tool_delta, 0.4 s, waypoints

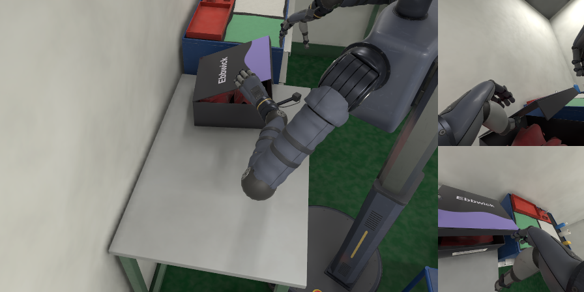R 287 752 1236, 0 100 0, -75 0 66, 96, tips 15 -9 124, 21 103 125, 4 103 125, -13 103 122, -28 102 104. L 109 817 1079, -21 41 89, 51 82 -26, 31, tips 15 -24 124, 21 -69 125, 4 -69 125, -13 -69 122, -28 -72 109. Base. Camera 1055, 0 74 68, 100 0 0

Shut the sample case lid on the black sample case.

R500500500t500500500i500501500m500500499r500500500l500500500 L495551516501493523499t500499500i500500500m500501500l500500500 B500500500
